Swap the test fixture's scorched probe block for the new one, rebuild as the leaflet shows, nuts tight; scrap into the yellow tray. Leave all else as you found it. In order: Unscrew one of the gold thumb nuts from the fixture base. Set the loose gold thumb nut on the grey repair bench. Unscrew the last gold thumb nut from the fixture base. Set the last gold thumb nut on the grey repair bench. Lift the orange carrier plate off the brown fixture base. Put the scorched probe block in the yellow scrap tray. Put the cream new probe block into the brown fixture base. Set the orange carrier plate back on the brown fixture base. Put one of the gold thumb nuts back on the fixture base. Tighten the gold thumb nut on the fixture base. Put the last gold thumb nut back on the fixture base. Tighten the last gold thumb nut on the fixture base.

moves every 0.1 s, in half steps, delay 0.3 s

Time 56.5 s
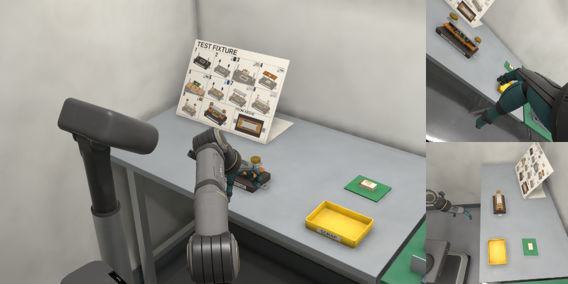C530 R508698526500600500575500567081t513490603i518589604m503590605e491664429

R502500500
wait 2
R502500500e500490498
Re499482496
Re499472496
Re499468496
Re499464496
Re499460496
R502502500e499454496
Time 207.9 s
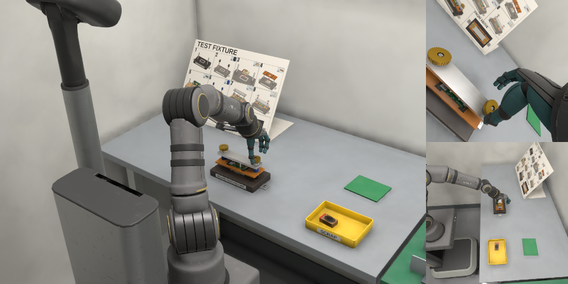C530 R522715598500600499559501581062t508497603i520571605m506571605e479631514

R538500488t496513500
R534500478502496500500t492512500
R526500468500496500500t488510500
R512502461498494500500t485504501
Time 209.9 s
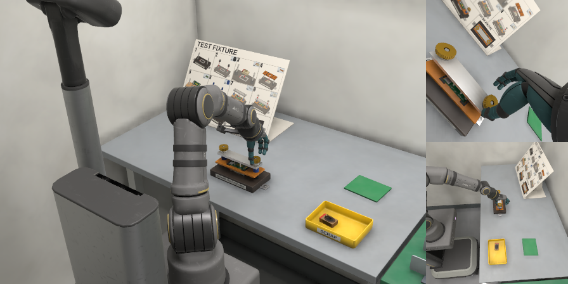C530 R522715595500600500554500584053t512505604i520571605m506571605e481629510

R522500528500476500500t500508500
R530498516502474500500t498508500
R533498501502474500500t496507500
R532498489502474500500t494504500
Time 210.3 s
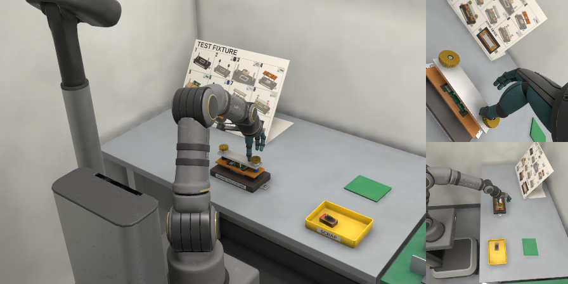C530 R521715601500600499545501589053t516506604i520571605m506571605e483631513

R524500477500474502500t493500500
R514500468500474502500t493496500
R499500465500474502500t495494500
R487498466500474500500t497492500
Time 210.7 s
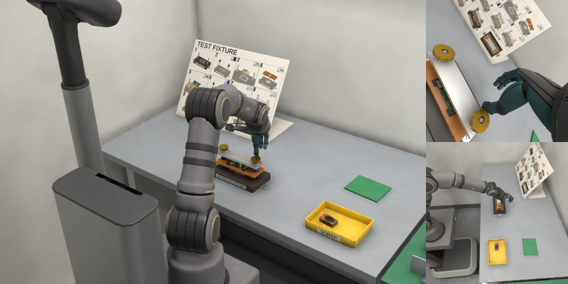C530 R526715601500600499531500595042t514516604i520571605m506571605e492632513

R476498473500474500500t500491500
R467498480500474500500t501493500
R461500490500474500500t503495500
R460500503500474500500t504497500e500498498
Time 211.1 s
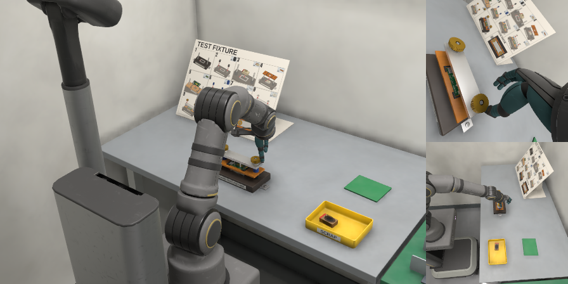C530 R526715597500600499519501598047t508512604i520571605m506571605e496631509

R462500514500474500500t505499500
R469500525500474502500t504501501
R480500531500476502500t504503501
R493500534500476502500t502505501
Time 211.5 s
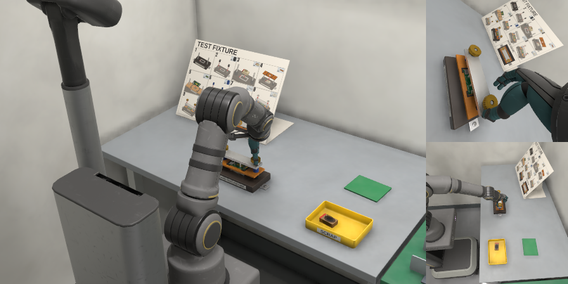C530 R520715595500600500505500600054t510504604i520571605m506571605e496629506

R505500532500476500500t500506500
R516500527500474500500t498507500
R524498517500474500500t496506500
R534498507502474500500t493507500
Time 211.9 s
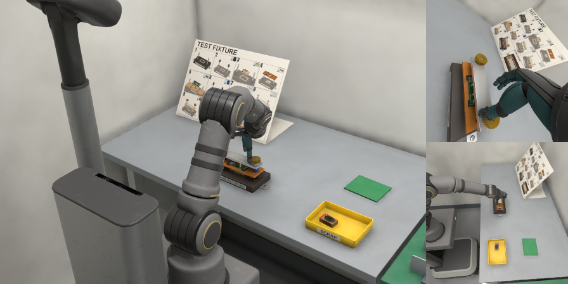C530 R516715601500600499489501599054t517504605i520571605m506571605e499632510

R538500494502474500500t490506500
R537500482502474500500t486504500
R528502469500474500500t484499500
R514504460500472500500t486492500
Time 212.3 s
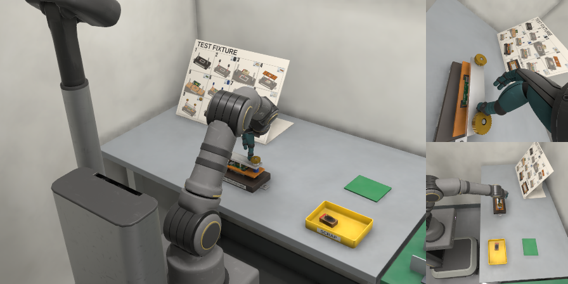C530 R519715603500600500476500597045t524513604i520571605m506571605e504635512

R495502458500472500500t492489500
R482500463500474500500t499499500i500499500m499499500
R486498462500480500500t505503500i500495500m499495500
R498498462t507501500
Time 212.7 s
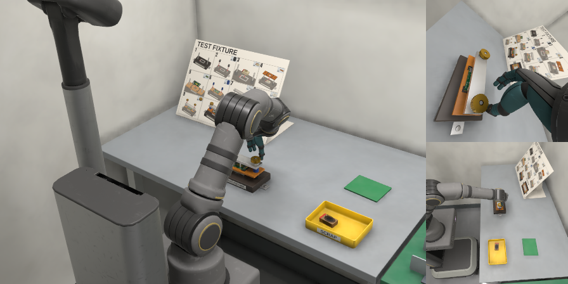C530 R522715599500600500464500593045t507514604i520571605m506571605e507636510

R505498466t508499500i500495500m500495500
R508498478i500495500m500496500
Rt502505500i500499500m500499500
Rt501500500
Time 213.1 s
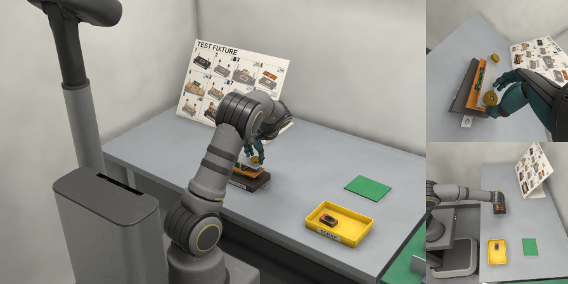C530 R520715592500600500454500589042t511512604i520566605m505566605e507634506

Rt500505500i500495500m500496500
Rt500504500i500495500
hold
Rt500504500i500495500m500496500
